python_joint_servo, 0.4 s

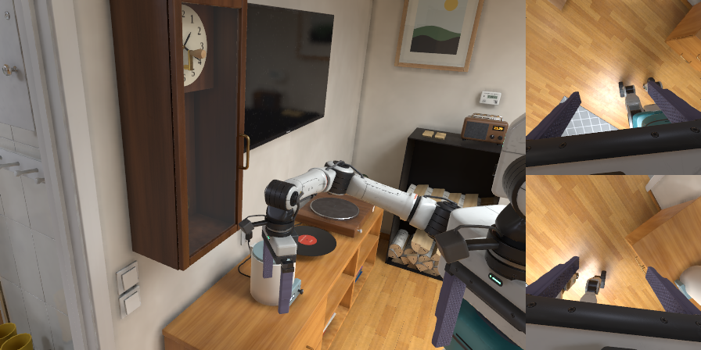R joints 106 41 -94 84 -78 98 -137, 516 -241 1071, 0 0 -100, 0 -100 0, 128. L joints 158 33 -131 83 -40 103 -144, 406 241 1283, 0 0 -100, 0 -100 0, 128. Torso joints 392. Camera 776 512 1681, -26 -90 -36, -96 26 4
right.servo_j([1.856, 0.720, -1.640, 1.470, -1.369, 1.711, -2.384])
right.gripper.move(0.128)
left.servo_j([2.751, 0.582, -2.278, 1.453, -0.690, 1.801, -2.521])
left.gripper.move(0.128)
torso.move(0.392)

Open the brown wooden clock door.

right.servo_j([1.906, 0.825, -1.629, 1.574, -1.413, 1.718, -2.347])
right.gripper.move(0.117)
left.servo_j([2.751, 0.581, -2.278, 1.452, -0.690, 1.802, -2.521])
